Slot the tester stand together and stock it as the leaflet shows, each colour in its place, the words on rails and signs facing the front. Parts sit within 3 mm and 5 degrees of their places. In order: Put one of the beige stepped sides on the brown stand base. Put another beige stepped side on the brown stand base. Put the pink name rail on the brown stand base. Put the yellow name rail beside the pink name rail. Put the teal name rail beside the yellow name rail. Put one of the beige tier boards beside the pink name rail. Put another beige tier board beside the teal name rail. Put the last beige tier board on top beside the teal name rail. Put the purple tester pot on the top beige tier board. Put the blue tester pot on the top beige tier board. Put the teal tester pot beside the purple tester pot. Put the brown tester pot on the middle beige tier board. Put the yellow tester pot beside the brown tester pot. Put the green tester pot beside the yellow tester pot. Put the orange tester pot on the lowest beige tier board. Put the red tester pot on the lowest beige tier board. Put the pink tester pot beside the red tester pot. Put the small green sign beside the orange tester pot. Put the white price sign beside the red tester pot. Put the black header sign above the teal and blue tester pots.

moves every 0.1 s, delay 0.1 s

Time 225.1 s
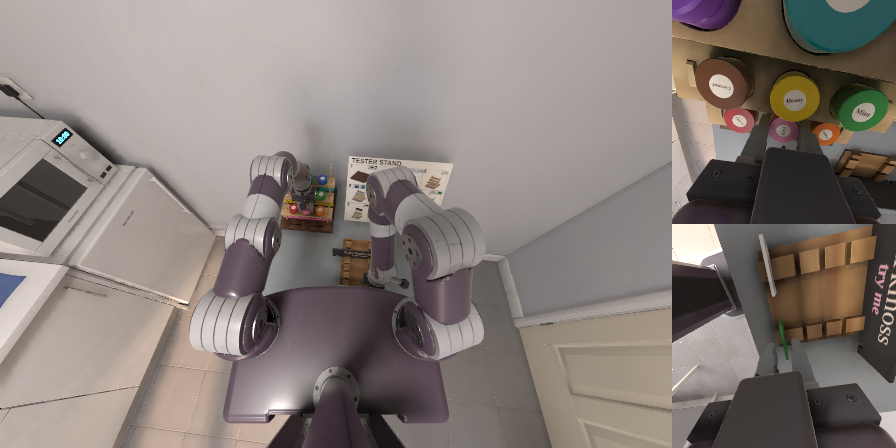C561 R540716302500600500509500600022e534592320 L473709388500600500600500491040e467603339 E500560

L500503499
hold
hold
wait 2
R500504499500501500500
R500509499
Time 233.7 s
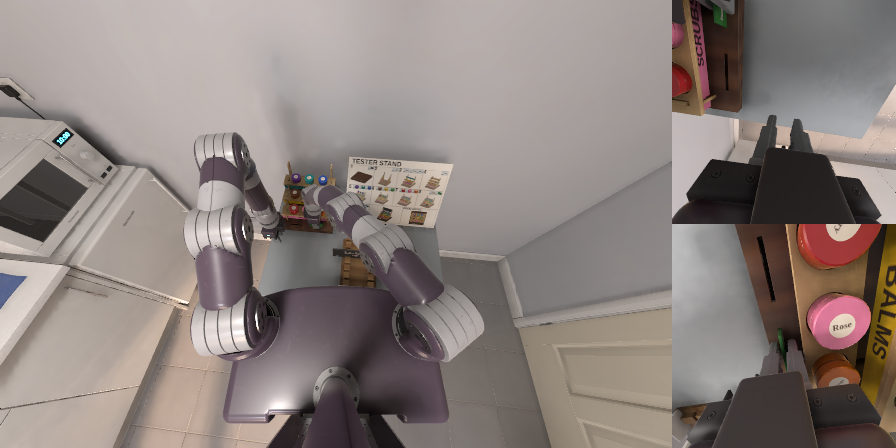C561 R484723373500600500509499600013e512622327 L447707351501600500491500400022e448582333 E500560

R501486498
R502477499
R505472498
R516476494 L504499497
R529485491 L508500495
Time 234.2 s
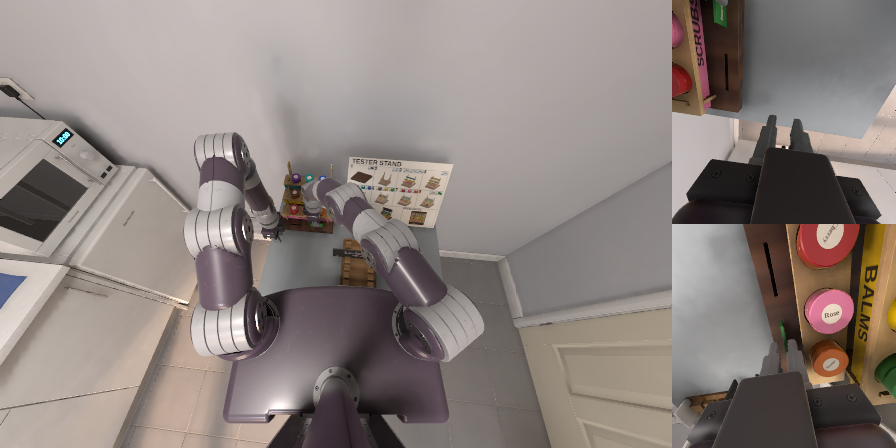C561 R486713372500600501509499600013e513608328 L447707350501600500491500400022e449582333 E500560

R542494488 L512500492
R551499486 L515500489
R555500484 L519500487
R555500484 L523501485
R555501484 L526502482
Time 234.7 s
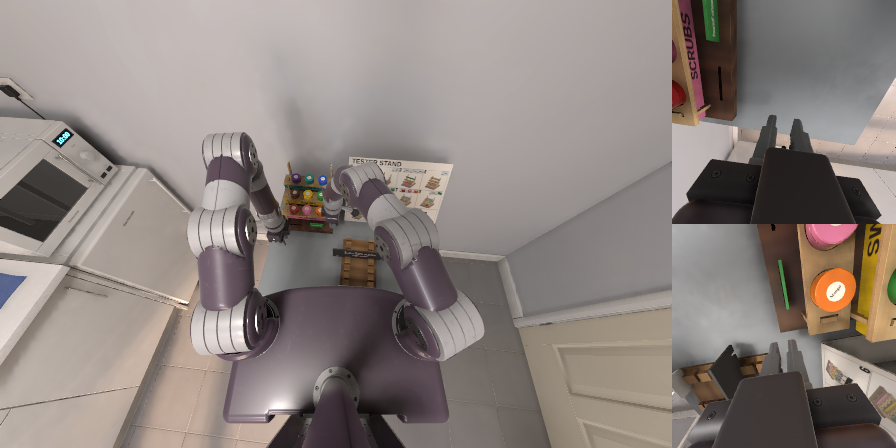C561 R508712366499600501509499600013e525596330 L454707346501600500491500400022e455582333 E500560

R555502484 L528501480500500500500
R555501484 L529501479
R555501484 L529502480
R555501485 L529502480
R554501485 L529501480
